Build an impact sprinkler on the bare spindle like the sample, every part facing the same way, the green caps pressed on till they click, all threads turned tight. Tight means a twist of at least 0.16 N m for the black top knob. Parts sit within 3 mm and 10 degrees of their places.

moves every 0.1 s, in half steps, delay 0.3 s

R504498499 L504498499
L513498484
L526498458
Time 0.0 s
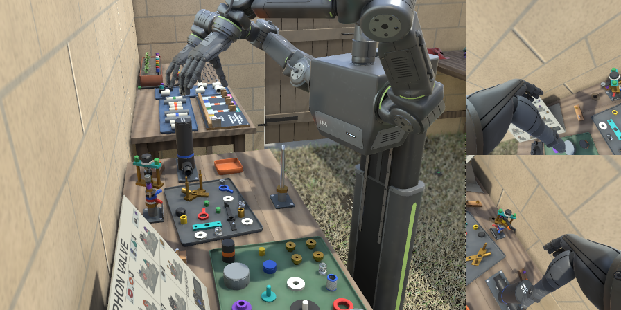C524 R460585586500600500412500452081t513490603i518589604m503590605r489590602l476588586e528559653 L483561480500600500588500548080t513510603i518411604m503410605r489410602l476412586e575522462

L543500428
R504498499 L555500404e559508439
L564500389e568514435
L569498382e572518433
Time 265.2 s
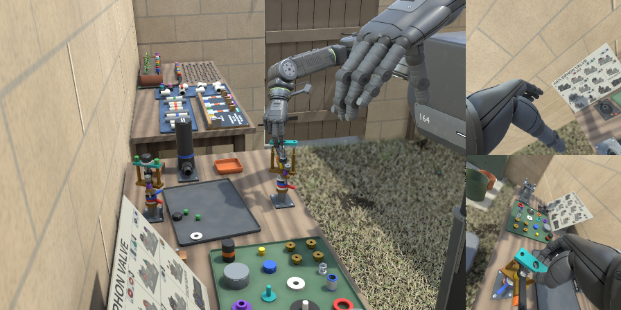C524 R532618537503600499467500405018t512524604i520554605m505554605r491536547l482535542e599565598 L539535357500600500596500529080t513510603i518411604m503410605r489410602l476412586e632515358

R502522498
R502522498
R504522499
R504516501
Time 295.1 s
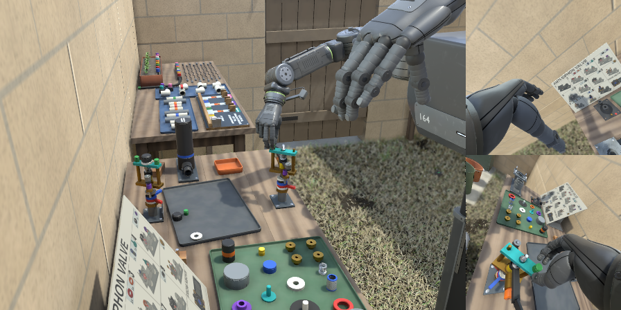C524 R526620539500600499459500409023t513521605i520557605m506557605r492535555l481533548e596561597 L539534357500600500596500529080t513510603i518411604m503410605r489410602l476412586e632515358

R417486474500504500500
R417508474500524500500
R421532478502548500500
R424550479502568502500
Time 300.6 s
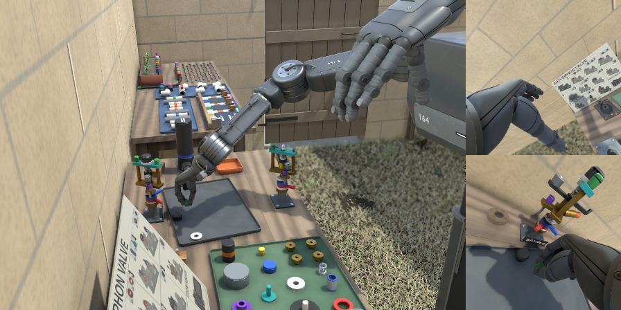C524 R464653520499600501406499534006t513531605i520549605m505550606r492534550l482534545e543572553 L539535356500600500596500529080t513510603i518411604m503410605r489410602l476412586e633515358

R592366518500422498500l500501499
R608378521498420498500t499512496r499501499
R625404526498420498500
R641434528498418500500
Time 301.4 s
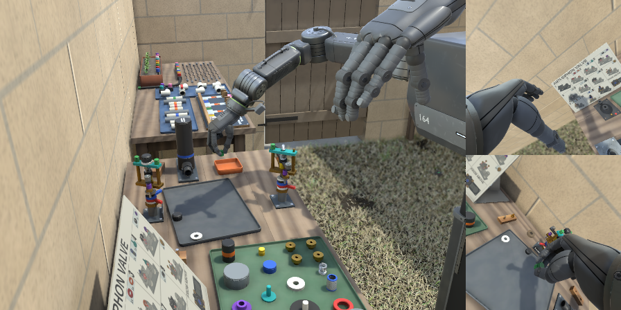C524 R492619526499600501409500459006t513531605i520549605m505549606r491536547l482535543e568558585 L539535356500600500596500529080t513510603i518411604m503410605r489410602l476412586e632515358

R628498524498436500500
R612500521498444498500e586516521
R592500518498454498500
R575498515500464498500
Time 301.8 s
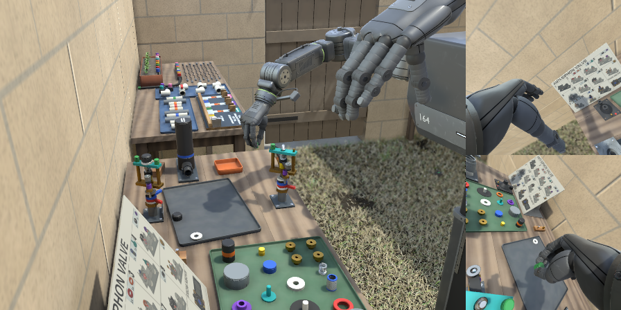C524 R519616531499600501437500422006t513531605i520549605m505549606r491536547l482535543e592561597 L539534357500600500596500529080t513510603i518411604m503410605r489410602l476412586e632515359

R555500511500474498500
hold
hold
hold
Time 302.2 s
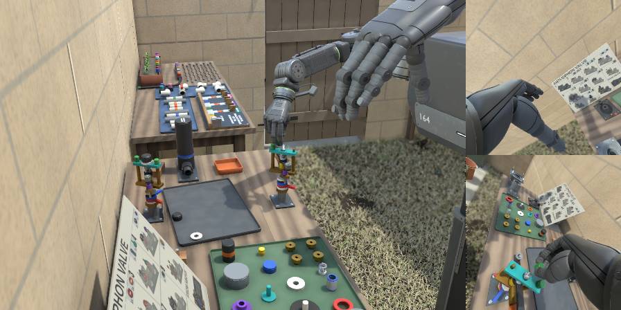C524 R534616534499600500458500409006t513531605i520549605m505549606r491536547l482535543e603563598 L539534357500600500596500529080t513510603i518411604m503410605r489410602l476412586e632515358

hold
hold
R513500498500500502500
R521502495
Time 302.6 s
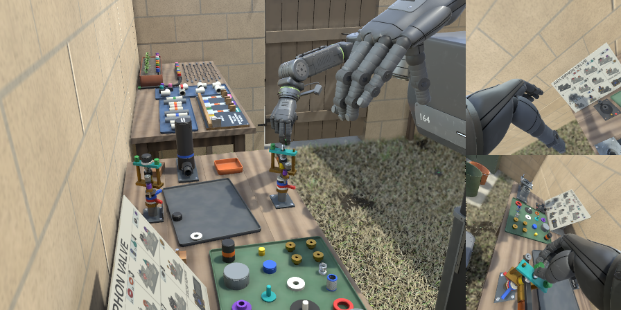C524 R536617535500600500462500407006t513531605i520549605m505549606r491536547l482535543e604563599 L539535357500600500596500529080t513510603i518411604m503410605r489410602l476412586e632515358

R529502495
R530504493500498502500
R525506494
R517508495t501512497
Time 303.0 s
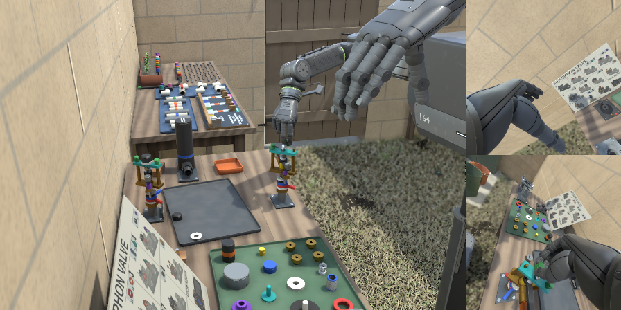C524 R538617534499600500462500407006t513531605i520549605m505549606r491536547l482535543e605563599 L539535357500600500596500529080t513510603i518411604m503410605r489410602l476412586e632515358

R511508498500500502500
R506508499
R504510501
R502512500
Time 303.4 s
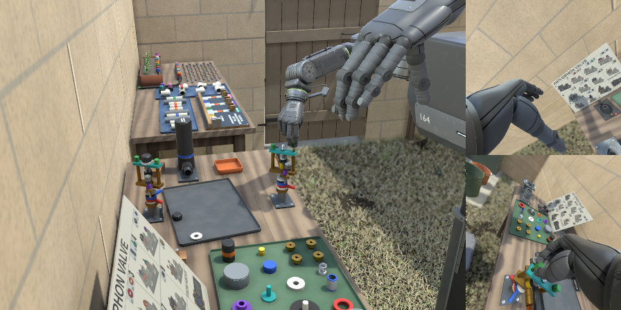C524 R542618533498600500463499407006t513531605i520549605m505549606r491536547l482535543e608563599 L539534357500600500596500529080t513510603i518411604m503410605r489410602l476412586e632515358

R502512500
R502512500
R502510500
hold
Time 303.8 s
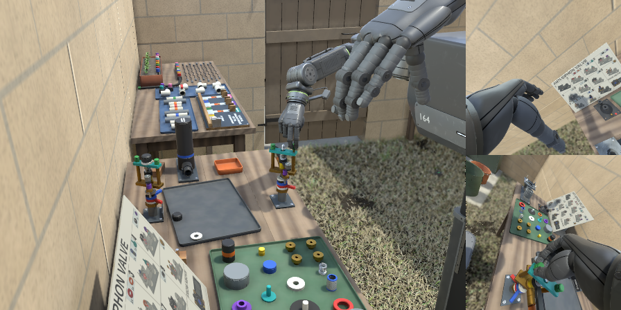C524 R542620533497600500463499407006t513531605i520549605m505549606r491536547l482535543e608563599 L539534357500600500596500529080t513510603i518411604m503410605r489410602l476412586e632515358

hold
hold
Rt500509497i499496499m500494498
Rt500503499i500499500m500498499
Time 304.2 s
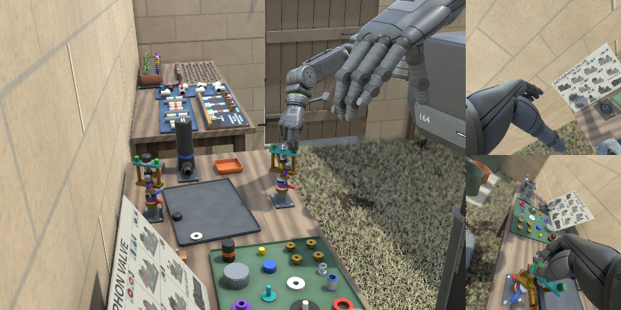C524 R542621533498600500463499407006t513531605i520549605m505549606r491536547l482535543e608563599 L539535357500600500596500529080t513510603i518411604m503410605r489410602l476412586e632515358

Rt500499500i500501500m500501500
Rt500499500i500501500m500501500
Rt500498500i500502500m500502500
Rt500498500i500503500m500503500
Rt500493500i500506500m500506500r500499501l500499501
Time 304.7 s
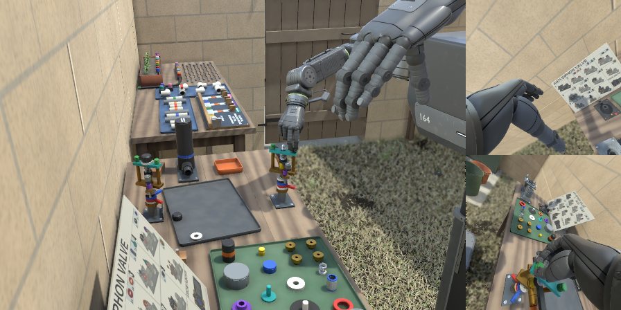C524 R542621533498600500463499407008t513530605i520550605m506550606r491536547l482535543e608563599 L539534357500600500596500529080t513510603i518411604m503410605r489410602l476412586e632515358

Rt500492499i500508500m500507499r500499504
Ri500505500m500504499r500499503l500499502
Rt500497499i500501500l501499505
R502496500r500498503l501499504
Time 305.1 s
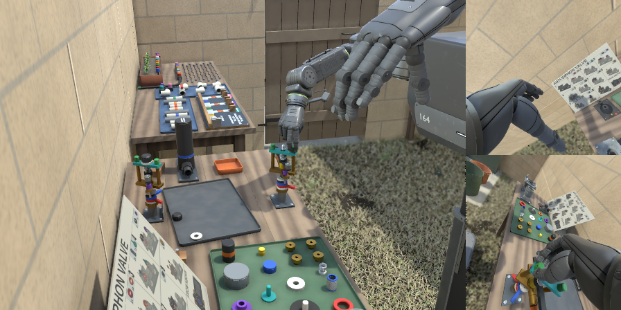C524 R542621533498600500463499407014t513527606i520553605m506554606r491536548l482535543e608563599 L539535357500600500596500529080t513510603i518411604m503410605r489410602l476412586e632515358

R502484500500500498500l500500503
R500474498501500496500r500499503l500500501
R498474489l500500501
R491480480501500496500
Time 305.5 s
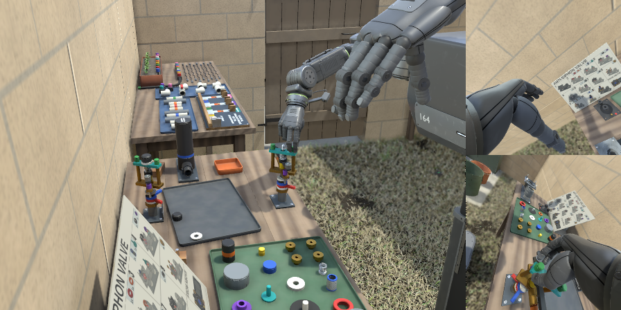C524 R542621533498600500463499407024t513521604i520558605m506558605r491534551l482534548e608563599 L539534357500600500596500529080t513510603i518411604m503410605r489410602l476412586e632515358

R488490474r500501501
R487496471m500499500
R490500478r500501501
R496502487r500500501l500499501
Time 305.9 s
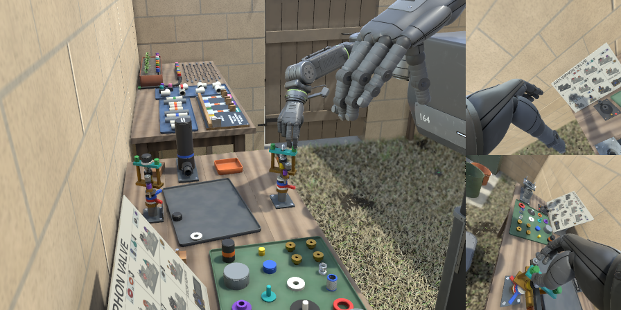C524 R541618532499600500463500407024t513521604i520557605m506558605r491533554l482534549e606563599 L539534357500600500596500529080t513510603i518411604m503410605r489410602l476412586e632515358

R501504496
R504506499
R506508499
R506510499
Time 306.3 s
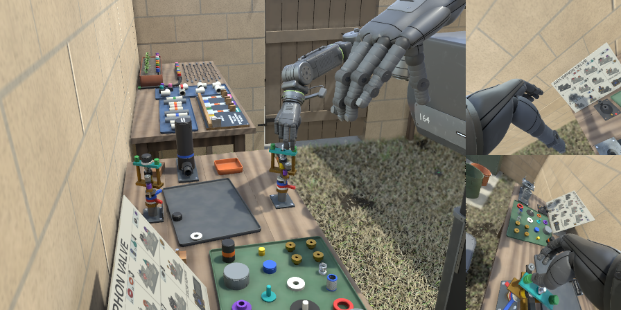C524 R539618528500600500463501407023t513521604i520557605m506557605r491534555l482533550e601562598 L539535357500600500596500529080t513510603i518411604m503410605r489410602l476412586e632515358

R504512499t499500500
R504516501
R502522500
R502528502498500500500
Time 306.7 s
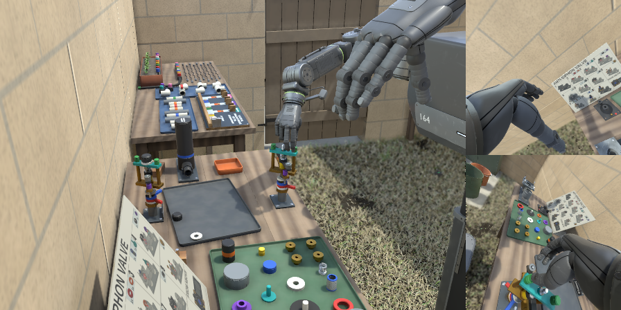C524 R539619528500600500463500407023t514521604i520557605m506557605r491534556l482533550e601562598 L539534357500600500596500529080t513510603i518411604m503410605r489410602l476412586e632515358

R504526503
Rt500498502
hold
R499524506
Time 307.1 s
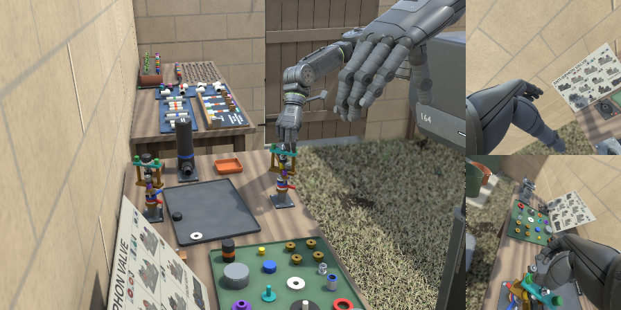C524 R540619528500600501463501407022t512523603i520557605m506557605r491534556l482533550e600562598 L539534356500600500596500529080t513510603i518411604m503410605r489410602l476412586e632515358

R495526505t502496502
R493526503t503495502
R496526499t502494503
R498526498
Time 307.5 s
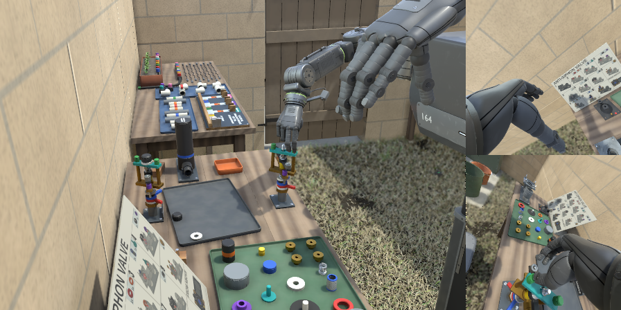C524 R540619528500600501463501407020t511524603i520557605m506557605r491534556l482533550e600562598 L540535356500600500596500529080t513510603i518411604m503410605r489410602l476412586e632515358

R500526500t502494502
R501526504t502495502e506506501
R501520506e510510502
R501512506
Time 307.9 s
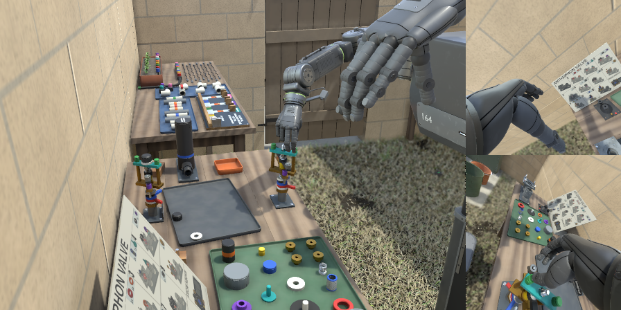C524 R540619527500600502463501407022t512522605i520557605m506557605r491534556l482533550e600562598 L540534356500600500596500529080t513510603i518411604m503410605r489410602l476412586e632515358

R501506506
R499500506
R499494506t502496500
R499490506
